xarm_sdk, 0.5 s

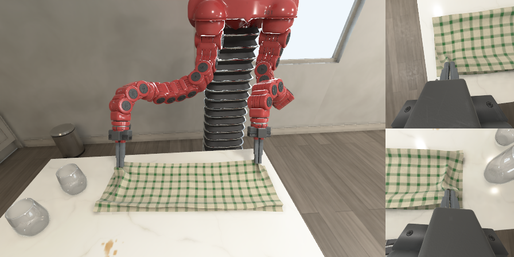R 592 -583 63, 53 -7 -85, -13 -99 0, 2. L 613 -26 63, 47 -3 -88, -7 -100 0, 2. Camera 1119 -306 582, -82 3 -57, 5 100 -2
right.set_servo_cartesian([592.1, -583.1, 63.3, -179.9, -32.3, -7.8])
right.set_gripper_position(23)
left.set_servo_cartesian([613.2, -26.1, 63.0, -179.9, -28.2, -4.1])
left.set_gripper_position(24)

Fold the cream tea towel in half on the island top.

right.set_servo_cartesian([580.3, -576.5, 22.7, -180.2, -29.9, -6.3])
right.set_gripper_position(0)
left.set_servo_cartesian([601.0, -31.8, 21.6, -179.6, -26.1, -2.8])
left.set_gripper_position(0)
